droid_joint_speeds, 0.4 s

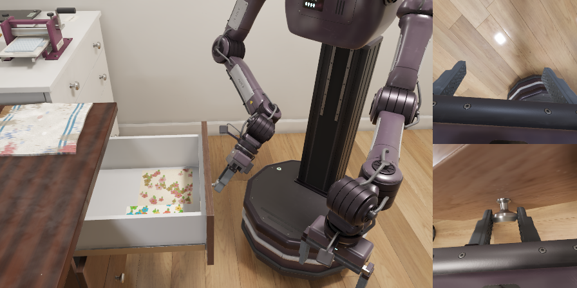R joints 18 19 -77 82 50 -56 88, 487 -67 608, 71 -15 -69, -61 -61 -50, 34. L joints 31 7 13 60 -28 -92 12, 593 327 676, 0 0 -100, 0 -100 0, 110. Torso joints 641. Camera 1093 452 1331, -61 -53 -58, -66 75 1

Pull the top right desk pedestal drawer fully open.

[-0.01, -0.42, -0.51, -0.19, 0.81, -0.14, -0.34, 1.00, 0.00, 0.00, 0.00, 0.00, 0.00, 0.00, 0.00, 0.00, -0.001]
